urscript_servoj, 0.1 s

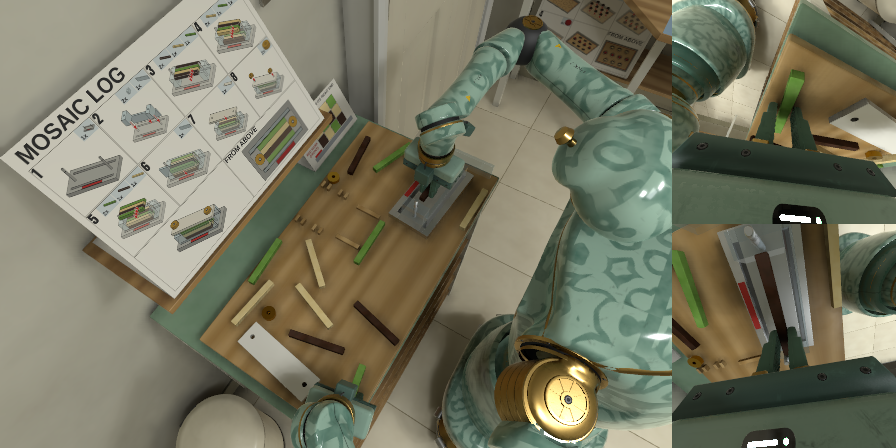R joints 107 32 -88 119 -123 113 -35, 435 -97 106, 0 0 -100, -100 9 0, 12. L joints 120 99 -115 129 124 -82 -29, 362 347 40, 6 -40 -91, 98 18 -1, 20. Torso joints 208. Base. Camera 248 451 972, 32 -38 -87, -84 -54 -7
servoj([1.8762, 0.5569, -1.5309, 2.0698, -2.1446, 1.9679, -0.6084]) # right
rq_move(227) # right
servoj([2.0943, 1.7325, -2.0157, 2.2590, 2.1724, -1.4249, -0.5116]) # left
rq_move(208) # left
set_torso([0.208])
set_base([0.000, 0.000, 0.0000])

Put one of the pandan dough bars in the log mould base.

servoj([1.8714, 0.5562, -1.5359, 2.0691, -2.1475, 1.9644, -0.6080]) # right
rq_move(230) # right
servoj([2.0942, 1.7314, -2.0165, 2.2583, 2.1720, -1.4245, -0.5116]) # left
